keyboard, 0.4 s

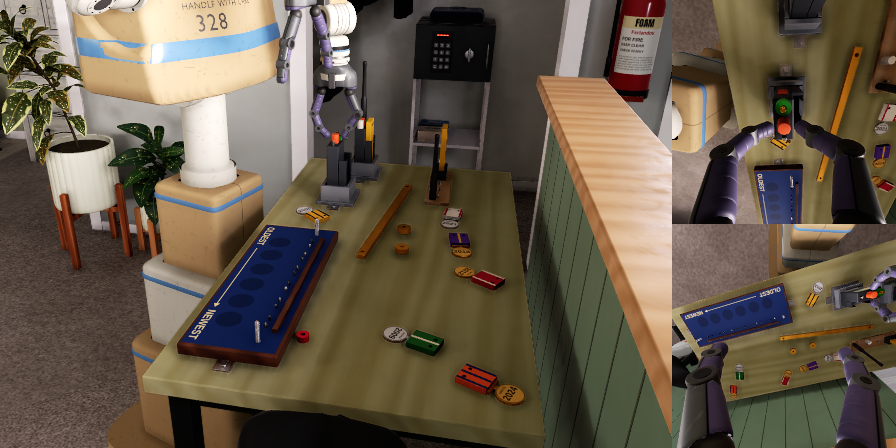R -49 200 1081, 0 100 0, 50 0 87, 126, tips 0 -74 146, 0 74 147. L 1 381 1307, 1 100 0, 98 -1 -20, 23, tips 0 21 145, 0 -19 146. Base. Camera 533, 0 42 91, 100 -1 0

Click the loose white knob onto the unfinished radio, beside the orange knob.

R> a1 L> d52 r17 w6 e10 z3
